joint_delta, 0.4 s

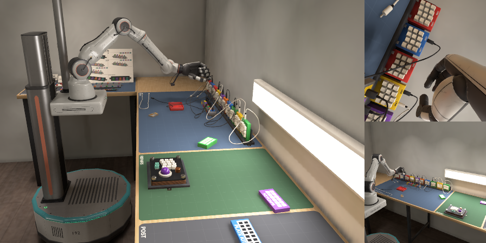R joints -23 44 93 59 -53 -96, 866 147 162, 68 -69 -24, 72 69 3, 8, tips 24 46 155, 25 88 157, 9 61 105, -14 57 94, -30 56 84. Torso joints 498. Base. Camera 419 -1955 659, 12 93 -35, 99 -12 1

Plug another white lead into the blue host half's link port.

R440399586670518503501t500500500i499500500m500500500r500500499l500501500 B500500500
